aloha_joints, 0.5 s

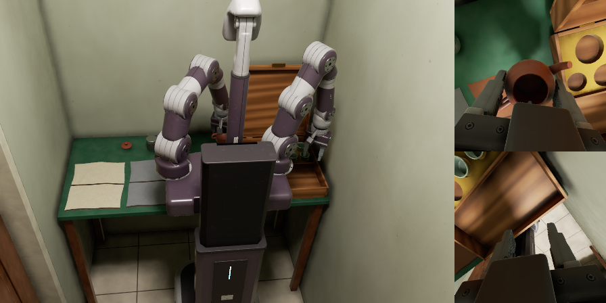R joints 58 16 0 148 0 16 -29, 181 -382 211, -1 1 -100, -50 -87 -1, 51. L joints -34 19 42 91 -12 13 21, 414 -42 146, 23 -10 -97, -42 -91 0, 72. Torso joints 738. Base. Camera -1055 196 1350, 74 -13 -66, -13 -99 6
[-0.602, 0.339, 0.735, 1.585, -0.204, 0.231, 0.363, 0.76, 1.015, 0.286, 0.004, 2.581, 0.007, 0.283, -0.498, 0.54, 0.738, 0.000, 0.000, 0.000]

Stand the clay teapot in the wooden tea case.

[-0.770, 0.567, 0.593, 1.355, -0.064, 0.362, 0.153, 0.71, 1.015, 0.285, 0.004, 2.581, 0.009, 0.283, -0.499, 0.54, 0.738, 0.000, 0.000, 0.000]
